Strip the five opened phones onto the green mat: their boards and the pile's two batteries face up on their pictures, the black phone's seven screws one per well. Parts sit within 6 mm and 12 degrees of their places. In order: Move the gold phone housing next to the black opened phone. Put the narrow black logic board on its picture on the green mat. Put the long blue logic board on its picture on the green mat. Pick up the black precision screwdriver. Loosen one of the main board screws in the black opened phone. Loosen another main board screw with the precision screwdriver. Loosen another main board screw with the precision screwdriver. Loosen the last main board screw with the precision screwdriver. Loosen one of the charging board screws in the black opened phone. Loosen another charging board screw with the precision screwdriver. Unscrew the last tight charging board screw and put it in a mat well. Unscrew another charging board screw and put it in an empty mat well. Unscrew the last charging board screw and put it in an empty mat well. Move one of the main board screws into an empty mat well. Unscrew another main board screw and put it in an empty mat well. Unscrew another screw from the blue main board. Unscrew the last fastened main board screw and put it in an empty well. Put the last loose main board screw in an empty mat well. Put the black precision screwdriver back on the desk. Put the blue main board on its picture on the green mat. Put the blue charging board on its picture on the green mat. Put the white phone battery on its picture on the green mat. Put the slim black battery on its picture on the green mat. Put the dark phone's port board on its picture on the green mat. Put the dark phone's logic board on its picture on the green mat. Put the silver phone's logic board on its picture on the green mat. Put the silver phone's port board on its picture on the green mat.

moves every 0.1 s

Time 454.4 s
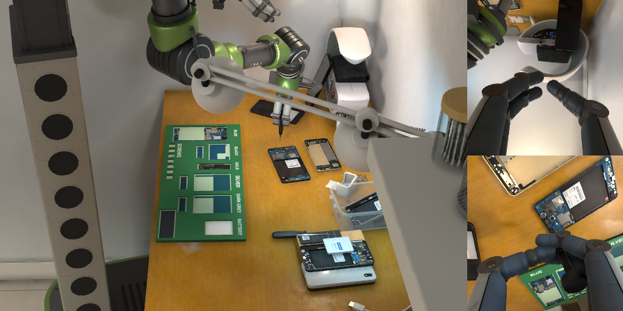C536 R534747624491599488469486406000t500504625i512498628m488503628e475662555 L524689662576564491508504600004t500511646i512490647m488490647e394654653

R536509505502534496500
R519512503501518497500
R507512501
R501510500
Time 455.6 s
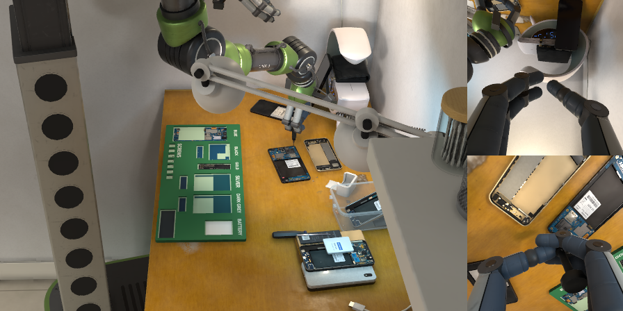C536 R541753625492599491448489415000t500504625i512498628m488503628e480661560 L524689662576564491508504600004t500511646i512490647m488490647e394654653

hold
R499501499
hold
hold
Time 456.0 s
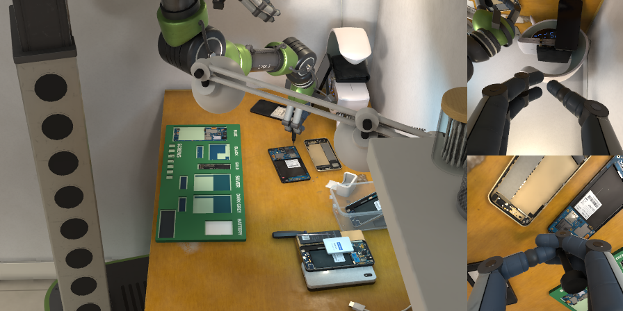C536 R541753625492599491449489415000t500504625i512498628m488503628e480661560 L524689662576564491508504600004t500511646i512490647m488490647e394654653

R499499499
R500498499
R500497499
hold
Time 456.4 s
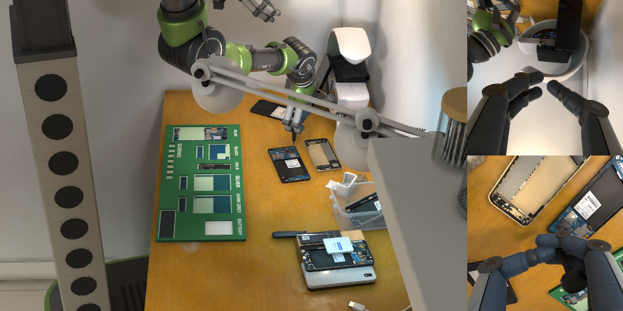C536 R541753625492599491449488415000t500504625i512498628m488503628e480661560 L525689662576564491508504600004t500511646i512490647m488490647e394654653

hold
hold
R499499499
hold
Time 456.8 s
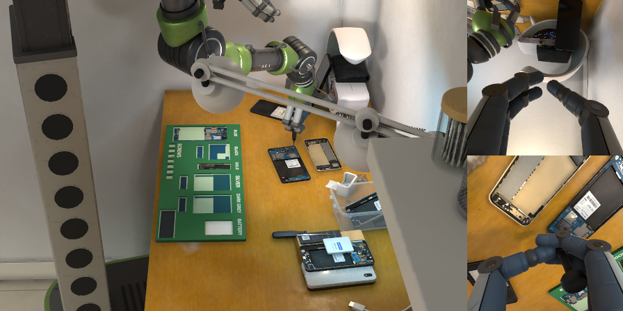C536 R541753625492599491449488415000t500504625i512498628m488503628e480661560 L524689662576564491508504600004t500511646i512490647m488490647e394654653

hold
R498500499
R498502499
R498503499
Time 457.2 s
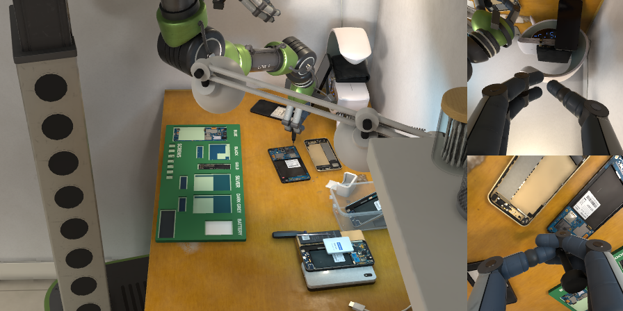C536 R541753625492599491449488415000t500504625i512498628m488503628e480661559 L525689662576564491508504600004t500511646i512490647m488490647e394654653

hold
hold
hold
hold
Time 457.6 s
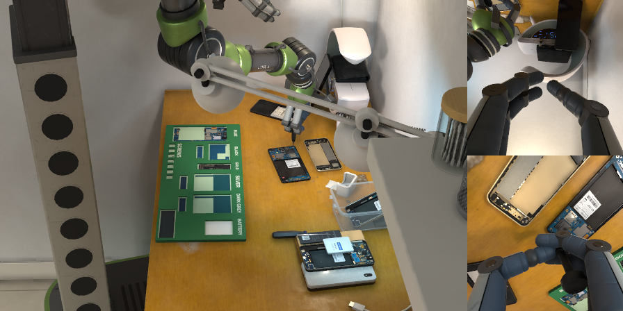C536 R541753625492599491449488415000t500504625i512498628m488503628e480661560 L524689662576564491508504600004t500511646i512490647m488490647e394654653

hold
hold
hold
hold
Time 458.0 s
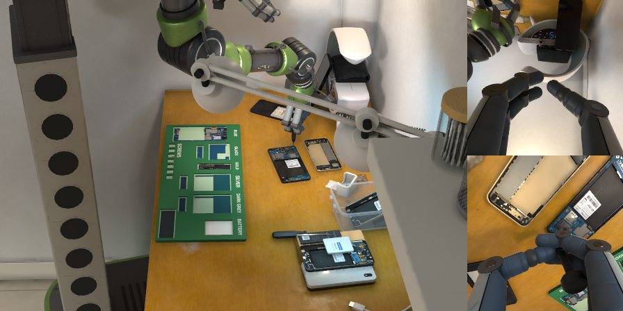C536 R541753625492599491449488415000t500504625i512498628m488503628e480661560 L524689662576564491508504600004t500511646i512490647m488490647e394654653

R497501500500481500500
R495501502500462500500
R492500502501444500500
R490500501501434501500
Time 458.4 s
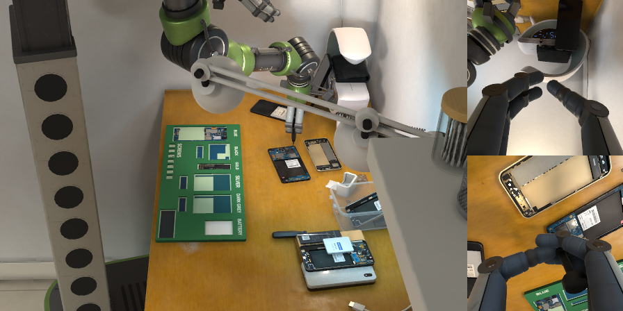C536 R539753625497599488489488401000t500504625i512498628m488503628e481660561 L524689662576564491508504600004t500511646i512490647m488490647e394654653

R489500499501428501500
R489500498501424501500
R490500495501423501500
R491501493500423501500
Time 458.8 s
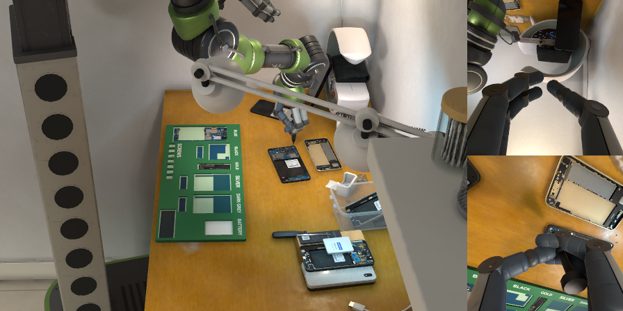C536 R536753624507599490569488428000t500504625i512498628m488503628e486659564 L524689662576564491508504600004t500511646i512490647m488490647e394654653

R493500490500424501500
R494500489500424501500
R497500488499424502500
R500500488499423501500
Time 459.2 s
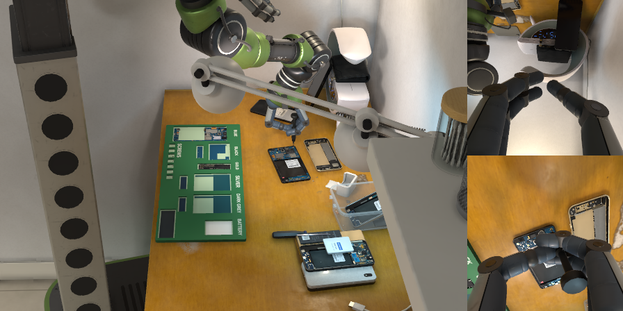C536 R535753621512599499599488508000t500504625i512498628m488503628e490656569 L524689662576564491508504600004t500511646i512490647m488490647e394654653

R502500488499423501500
R504500489499423501500
R506500491498424500500
R508500493498424500500
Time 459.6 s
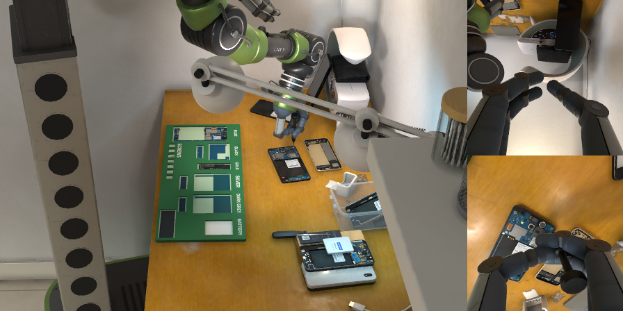C536 R537753619508599509555488582000t500504625i512498628m488503628e490655572 L524689662576564491508504600004t500511646i512490647m488490647e394654653

R510500494499424499500
R511500497499423500500
R511500499499423499500
R510500502499423499500
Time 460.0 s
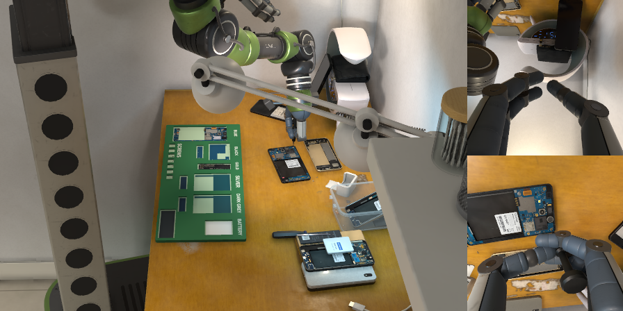C536 R540753618498599512471488595000t500504625i512498628m488503628e486657570 L524689662576564491508504600004t500511646i512490647m488490647e394654653

R510500504500423499500
R508500506500423499500
R506500508500423498500
R504500509501423498500
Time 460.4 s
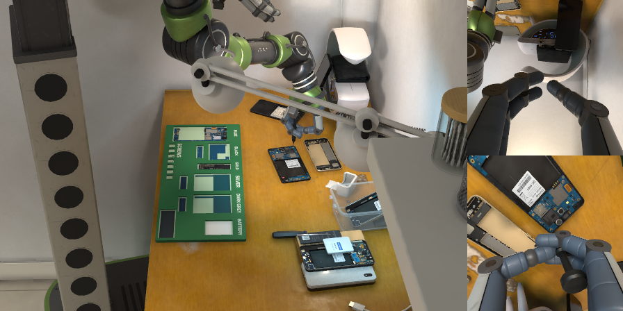C536 R542753620489599506408487536000t500504625i512498628m488503628e482659565 L524689662576564491508504600004t500511646i512490647m488490647e394654653

R502500510501426498500
R500500510501431499500
R499500509501438498500
R498500506502455498500
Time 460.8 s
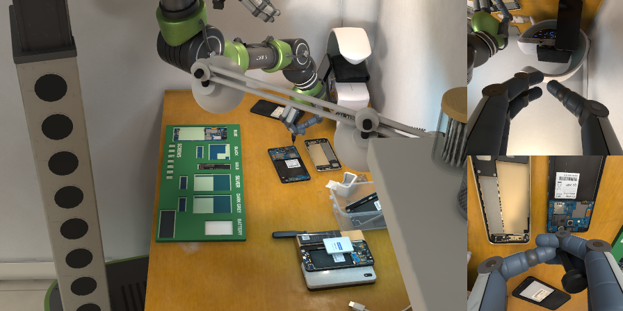C536 R542753624488599496409488460000t500504625i512498628m488503628e479661561 L524689662576564491508504600004t500511646i512490647m488490647e394654653

R498500502502475499500
R498499499
R498497499
R499496500
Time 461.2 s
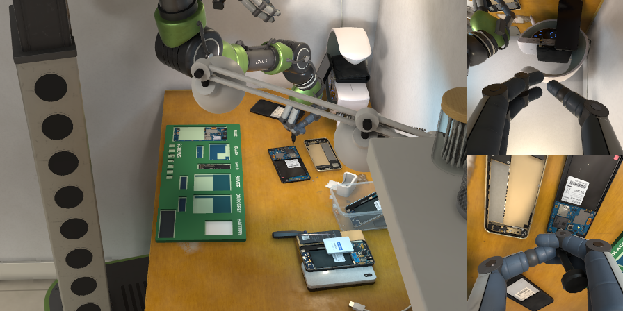C536 R542753624489599496416488447000t500504625i512498628m488503628e479661559 L524689662576564491508504600004t500511646i512490647m488490647e394654653

R499495500
R500495500
hold
hold
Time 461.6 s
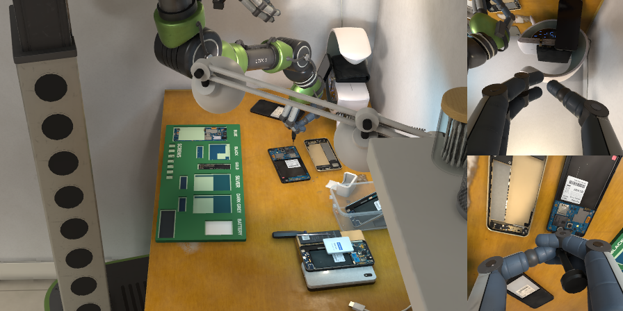C536 R542752624489599496416489447000t500504625i512498628m488503628e478661559 L524689662576564491508504600004t500511646i512490647m488490647e394654653

hold
R500499497500519500500
R501499495500538500500
R501499492500556500500
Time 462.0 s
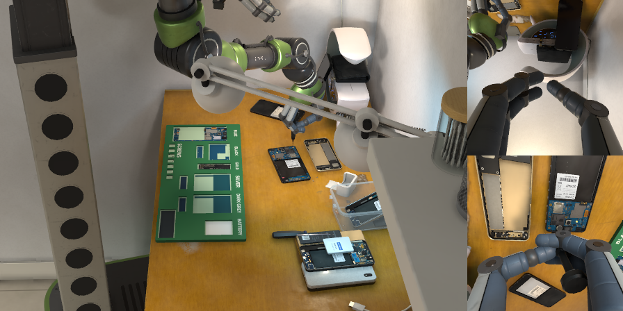C536 R542752623488599499405488470000t500504625i512498628m488503628e478661559 L525689662576564491508504600004t500511646i512490647m488490647e394654653

R500499491500566499500
R499499491499572499500
R498499492499575499500
R496499492499576499500
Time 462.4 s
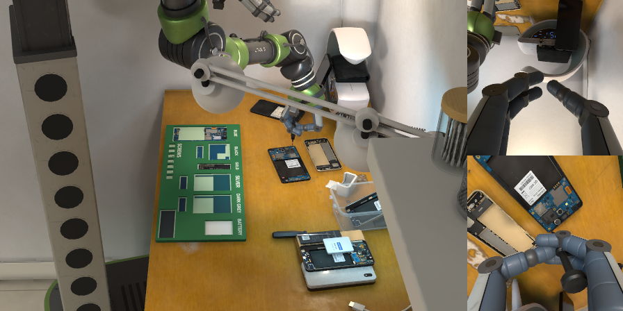C536 R542752620491599508414488550000t500504625i512498628m488503628e480660563 L524689662576564491508504600004t500511646i512490647m488490647e394654653

R494499493500577499500
R492499493500577500500
R490500495500576500500
R490499498499576501500
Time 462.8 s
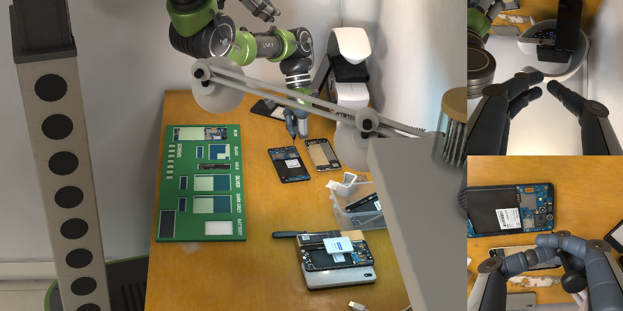C536 R539752618502599512485488598000t500504625i512498628m488503628e485658568 L525689662576564491508504600004t500511646i512490647m488490647e394654653

R489499500499576501500
R490499502500576501500
R490499504500576501500
R492500505500576501500
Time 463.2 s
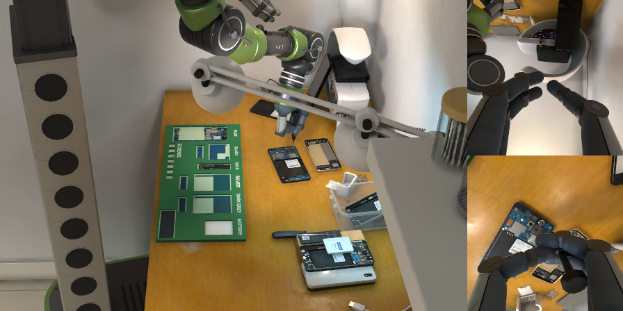C536 R536752619510599507567488573000t500504625i512498628m488503628e490656572 L524689662576564491508504600004t500511646i512490647m488490647e394654653

R494499507500576501500
R496499508500576500500
R497499509500576500500
R499499508501577500500
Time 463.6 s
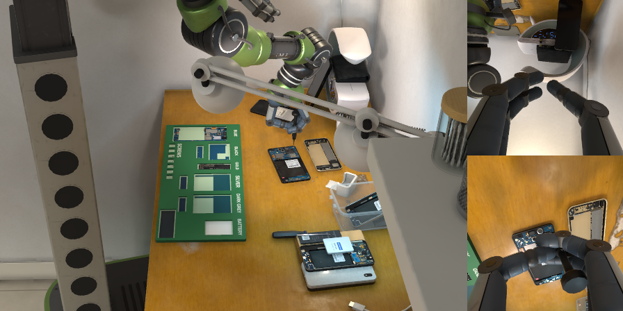C536 R535752622512599496599488493000t500504625i512498628m488503628e491656570 L524689662576564491508504600004t500511646i512490647m488490647e394654653

R502499508501577500500
R503500507501576500500
R506499507501576500500
R507500505501576500500
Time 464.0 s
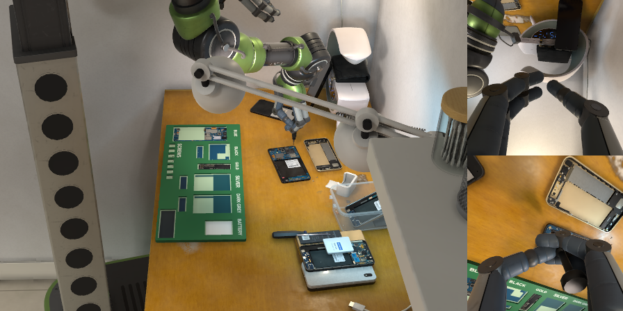C536 R537752625504599488557488418000t500504625i512498628m488503628e487658565 L524689662576564491508504600004t500511646i512490647m488490647e394654653

R508499503501576500500
R508499501501574499500
R508499499501569499500
R507499498501562499500
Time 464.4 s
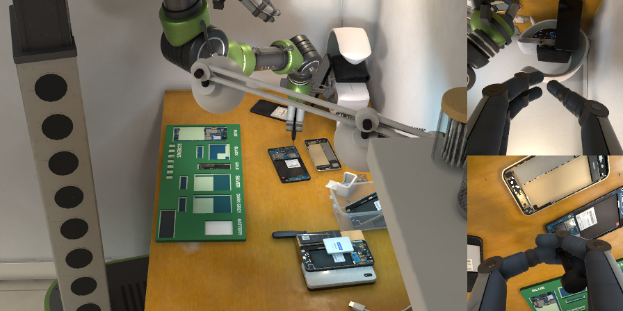C536 R540752625494599489476488404000t500504625i512498628m488503628e481660560 L524689662576564491508504600004t500511646i512490647m488490647e394654653

R505500499501544499500
hold
R500502500
R499502499
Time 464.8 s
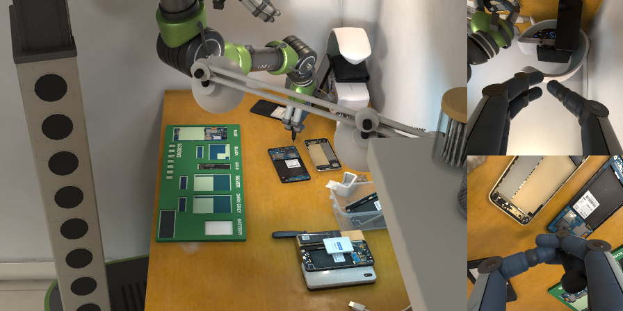C536 R541752625492599492449489415000t500504625i512498628m488503628e479661559 L524689662576564491508504600004t500511646i512490647m488490647e394654653

hold
hold
hold
hold
